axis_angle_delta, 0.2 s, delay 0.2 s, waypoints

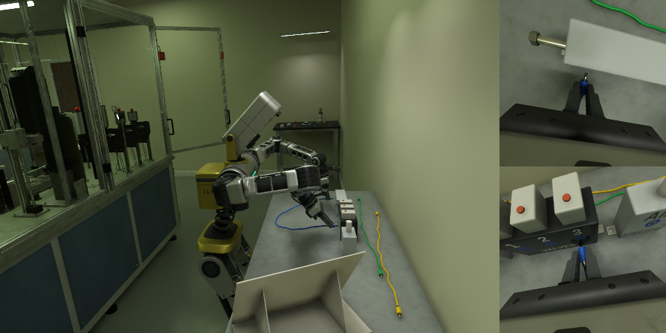R 431 31 65, 64 2 -77, 2 -100 0, 12. L 432 351 65, 21 -1 -98, -1 -100 0, 12. Base. Camera 375 -1291 704, -20 94 -27, 98 19 -7

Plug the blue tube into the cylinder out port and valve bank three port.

right position: 0.7 0.0 0.0; gripper: 0.0
left position: 1.1 0.1 0.0; rotation: 0.25 0.96 0.11 0.3; gripper: 0.0
base: 0.0 0.0 0.0
